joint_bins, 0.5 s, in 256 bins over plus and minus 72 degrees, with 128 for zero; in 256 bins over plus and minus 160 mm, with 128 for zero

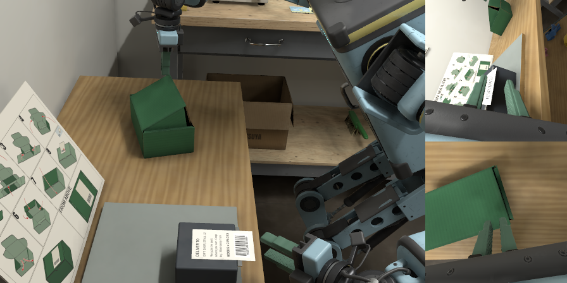R joints 138 18 -104 77 104 -83 47, 599 -86 887, 4 0 -100, 18 -98 0, 14. L joints 149 121 -132 95 -18 63 -5, 358 524 817, 68 -70 -19, -26 1 -97, 32. Torso joints 308. Base. Camera 496 1166 1450, -3 -84 -54, -100 0 5

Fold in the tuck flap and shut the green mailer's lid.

125 116 127 126 128 132 128 33 128 128 128 128 128 128 128 74 128 128 128 128
